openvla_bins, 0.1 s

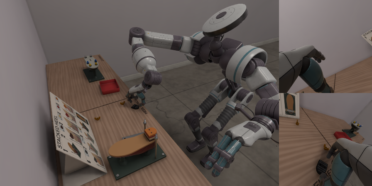R -25 73 1200, 2 83 56, -86 -27 43, 37, tips 22 19 142, 23 97 143, 9 54 93. L 246 217 526, -48 87 13, 65 24 72, 119, tips 21 14 152, 30 -130 154, 6 -130 154. Base. Camera 761, -3 -83 -56

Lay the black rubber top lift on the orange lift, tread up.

129 132 130 128 128 128 75 129 130 126 129 126 126 128 128 128 128 128 128 128 128 128 255 128 128 128 128 128 128 128 128 128 128 128 128
